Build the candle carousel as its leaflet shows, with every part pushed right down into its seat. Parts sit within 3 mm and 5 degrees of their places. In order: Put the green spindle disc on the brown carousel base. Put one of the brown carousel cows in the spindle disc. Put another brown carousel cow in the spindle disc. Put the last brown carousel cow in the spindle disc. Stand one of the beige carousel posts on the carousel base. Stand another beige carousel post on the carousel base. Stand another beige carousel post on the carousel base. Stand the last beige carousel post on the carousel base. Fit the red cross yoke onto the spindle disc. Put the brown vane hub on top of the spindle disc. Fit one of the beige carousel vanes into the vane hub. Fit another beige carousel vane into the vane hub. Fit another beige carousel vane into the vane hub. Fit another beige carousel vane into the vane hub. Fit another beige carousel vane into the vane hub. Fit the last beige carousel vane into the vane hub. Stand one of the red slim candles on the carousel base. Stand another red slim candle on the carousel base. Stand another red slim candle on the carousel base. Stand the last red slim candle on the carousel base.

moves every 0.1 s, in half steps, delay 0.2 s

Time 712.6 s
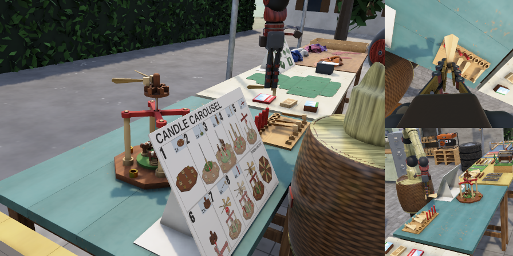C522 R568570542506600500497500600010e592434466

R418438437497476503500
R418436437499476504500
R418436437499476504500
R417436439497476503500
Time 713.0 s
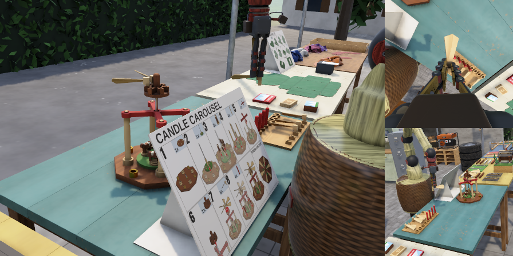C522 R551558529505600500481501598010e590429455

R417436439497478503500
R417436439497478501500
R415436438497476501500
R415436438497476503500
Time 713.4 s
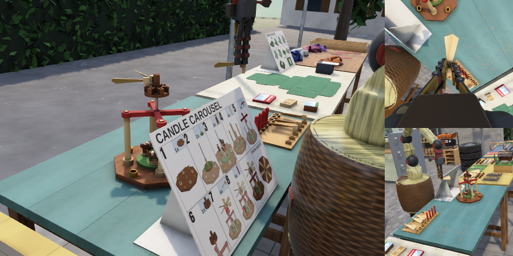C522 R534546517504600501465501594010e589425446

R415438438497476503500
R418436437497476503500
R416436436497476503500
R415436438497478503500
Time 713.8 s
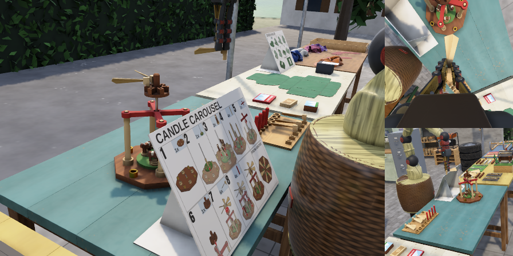C522 R517534504503600501450501587010e588423441

R415438438497478501500
R417438439497476501500
R415440438497476503500
R414446436497476503500
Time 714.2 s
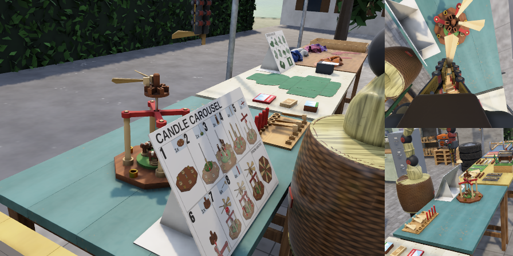C522 R501521491502600500437501578010e584422438

R411464432497476501500
R413490433497476501500
R424534443497478503500
R442574458497478503500
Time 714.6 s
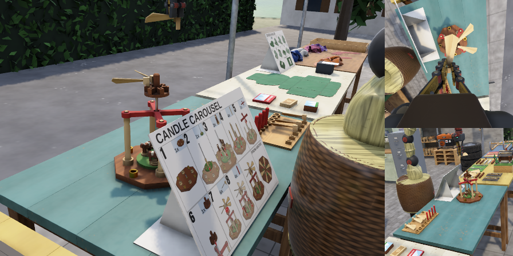C522 R483511478502600499425502566010e576423437

R468604475497476503500
R487612487497476503500
R501608496497480503500
R504594499499482502500
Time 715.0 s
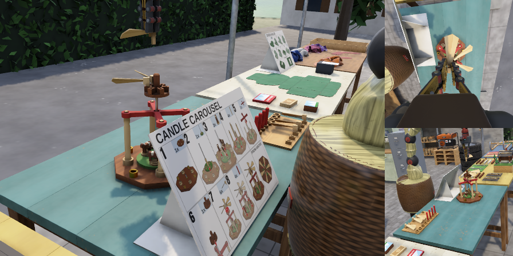C522 R470524469502600498415502553010e566427438

R504574501499486502500
R502554501499490502500
R502528501499494502500
hold
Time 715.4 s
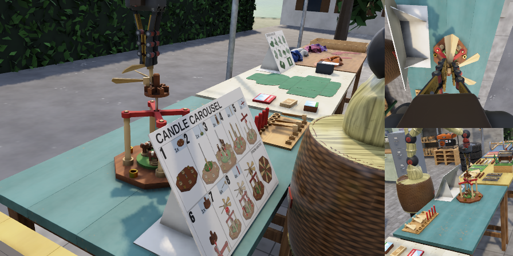C522 R470543468501600497409502541010e560432439

hold
hold
hold
R502498501
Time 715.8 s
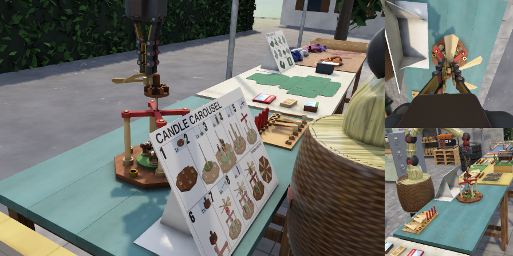C522 R469547468501600497408502539010e559433440

hold
R503498503
hold
hold
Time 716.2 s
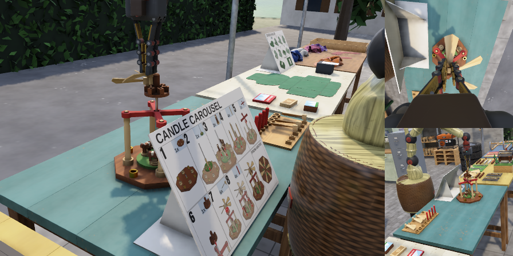C522 R469547468501600497408502539010e559433440

hold
R504504499504500501500
R505512497506498502500
R505514497506498502500
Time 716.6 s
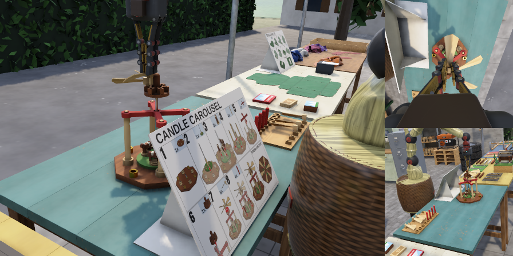C522 R470548469501600497408502539010e559433440

R503508499
R503508499
R504512501
R504514501
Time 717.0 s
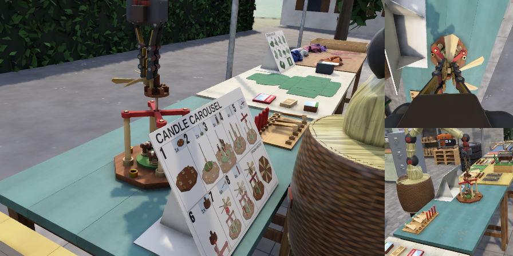C522 R470550468500600500408500538010e559433439

R504512501
R503510499
R503506499
R503502499
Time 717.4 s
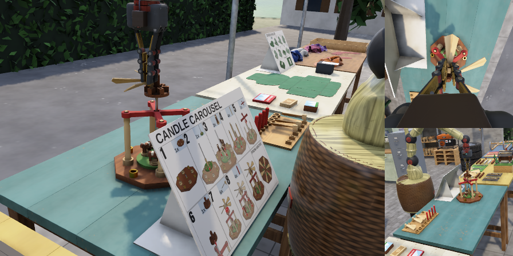C522 R470554468500600500408500538010e558434440

hold
hold
R504500501500500500510
R504498501500500500507
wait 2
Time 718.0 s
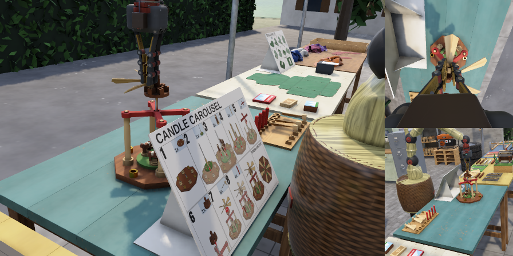C522 R470554468500600501407500538010e558434440

hold
hold
hold
hold
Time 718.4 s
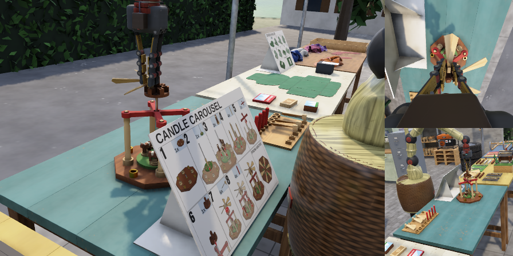C522 R470554468500600500407500538018e558434440

hold
R502472501
R507448504500504500500
R532436519500514500500
R562452535500524500500
R584480553500530500500
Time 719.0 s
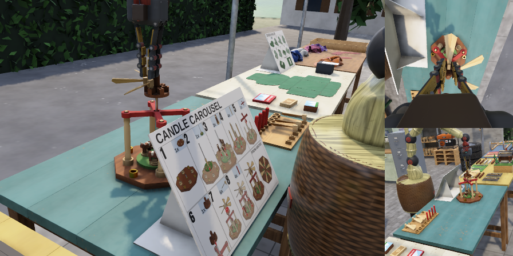C522 R471548469500600500408499540018e560432439

R596510561501532498500
R597532562501532496500
R594538561503532497500
R594540559503532497500
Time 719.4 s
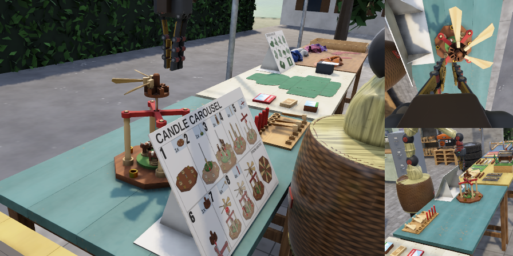C522 R488546480500600500418500558018e571428440

R595540557503532497500
R597542557503532497500
R595542557503532499500
R595544557501532498500
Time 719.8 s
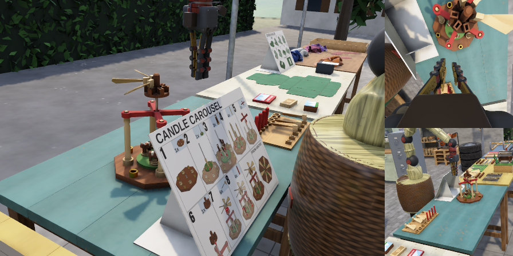C522 R506555492501600501433500575018e577428443

R592542558501532496500
R594542559503532497500
R595542557503532497508
R595542557503532497500
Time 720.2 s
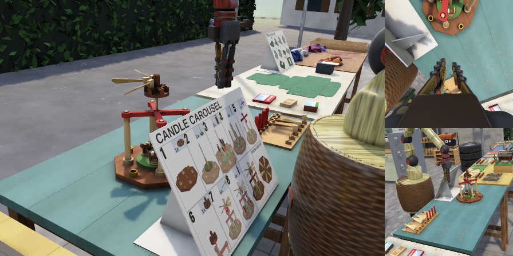C522 R525564504503600501452501588018e581429447

R593544556501532496500
R593544556501532496500
R592542558503532497500
R595542557504532495500
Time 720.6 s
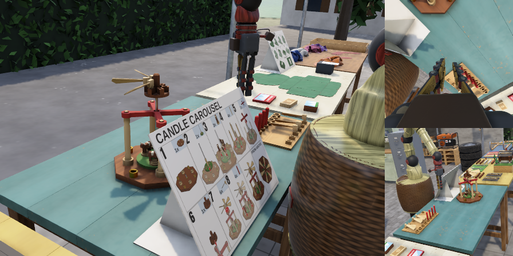C522 R543573516504600500473501596023e584431454

R593542556503532497500
R594542554501532496500
R593542556501532496500
R593544556501532496500
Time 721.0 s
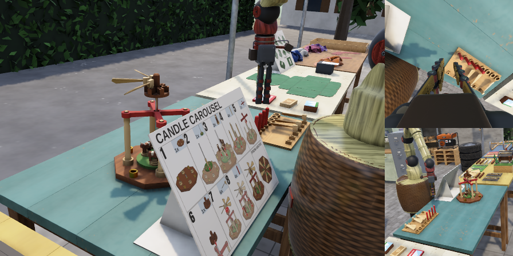C522 R562582528505600499495501600026e587435464

R592544558501532496500
R591546556501532496500
R589546555501530496500
R581548548501528496500
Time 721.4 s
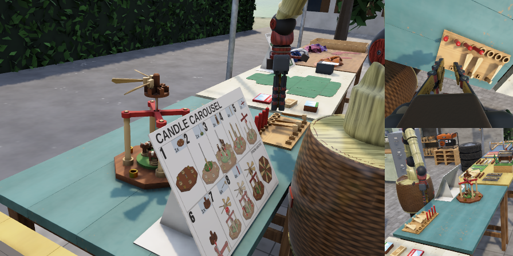C522 R581592540506600497518502598026e592441477

R568546542503524497500
R548542527503518497500
R529536514503512497500
R511520504
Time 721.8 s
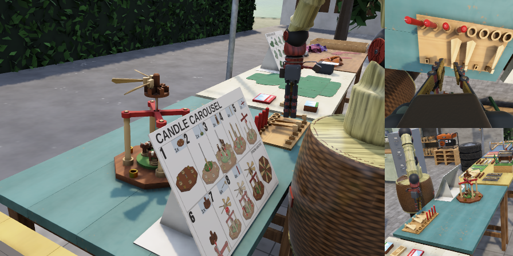C522 R596602550507600495536502593026e599449488

R503508499501502498500
hold
hold
R503496499
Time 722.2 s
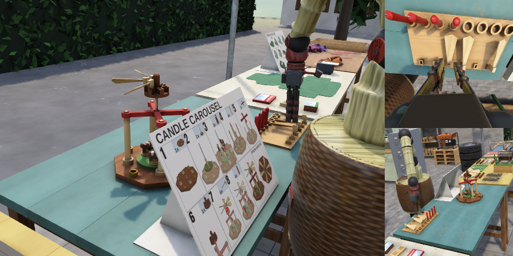C522 R598606551508600496540501592026e600453492

hold
hold
R501496496
hold
R501496496
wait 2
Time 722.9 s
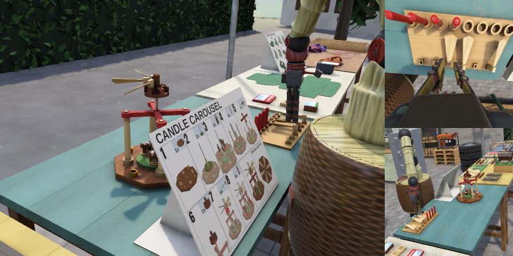C522 R598606551508600496540501592026e600453492

R503510497
R504524495501502503474
R504530495
R503524497502500501500
R503512497
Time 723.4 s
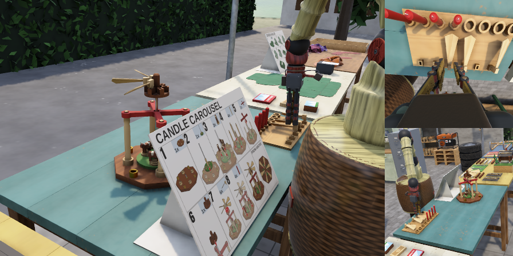C522 R598609551507600496540501591026e600454493

hold
hold
hold
hold
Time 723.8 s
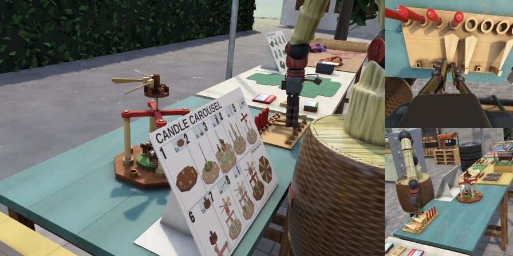C522 R599612551508600496540500592012e600456495

R500474500
R497448501500496500500
R497426501502484501500
R495424496499472502500
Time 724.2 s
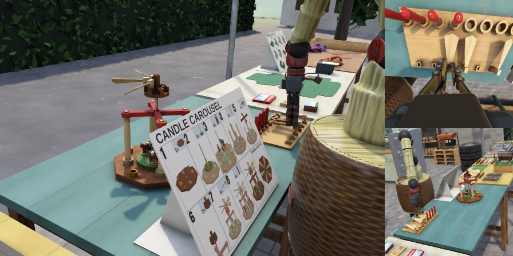C522 R599609551508600496540500592010e600456494

R487424489499464502500
R474428483499462502500
R457436471499460502500
R444448458497460501500
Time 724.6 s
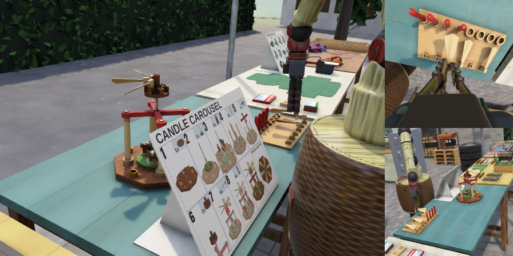C522 R596595550507600499521500598010e600446486

R437458454499460502500
R435462453499458504500e480478453
R434466453499458504500e482480454
R434468451497460503500e482482458
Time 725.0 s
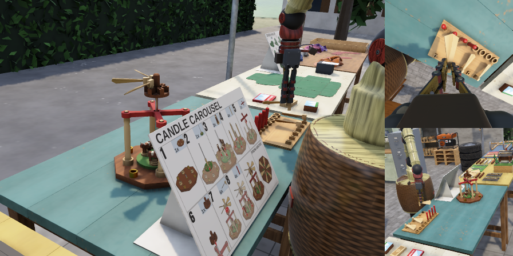C522 R585585542507600501493500600010e596439475

R434468453497460503500e482482460
R432468450497460503500e483482463
R432470452499460504500e485484463
R432470452499460504500e487484462
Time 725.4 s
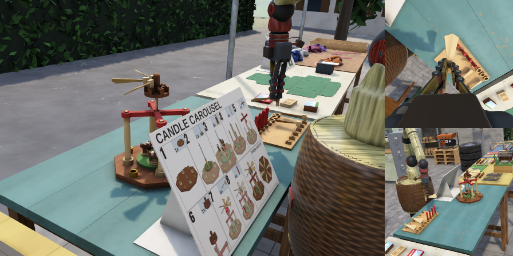C522 R571579533506600502464500593010e593434465

R432470450497460503500e489488465
R432468452497458503500
R432470452497458503500
R432470452497460503500
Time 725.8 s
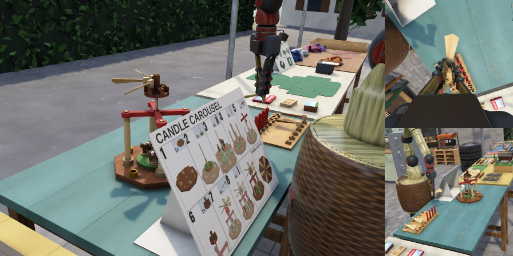C522 R557573523504600502440500580010e590431456

R432470450497460503500
R432470450497460503500
R432470452497460501500
R432468452497460501500
